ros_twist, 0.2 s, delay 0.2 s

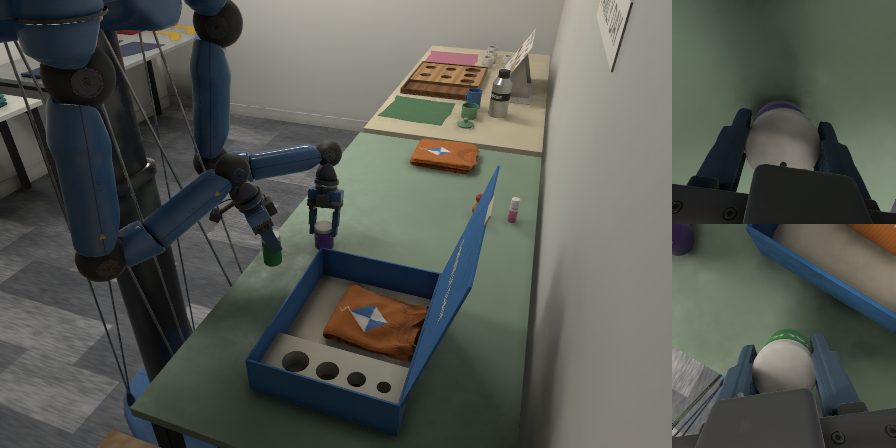R 272 40 159, 25 22 -94, 66 -75 0, 45. L 312 267 57, 4 -32 -95, -99 -14 0, 56. Base. Camera 791 -850 881, -31 78 -55, 93 36 -1

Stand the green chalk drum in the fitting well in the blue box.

right_twist: {linear: {x: 0.100, y: -0.104, z: 0.018}, angular: {x: -0.02, y: -0.02, z: -0.42}}
right_gripper: {position: 0.039}
left_twist: {linear: {x: 0.000, y: 0.000, z: 0.000}, angular: {x: 0.00, y: 0.00, z: 0.00}}
left_gripper: {position: 0.051}
cmd_vel: {linear: {x: 0.000, y: 0.000}, angular: {z: 0.00}}
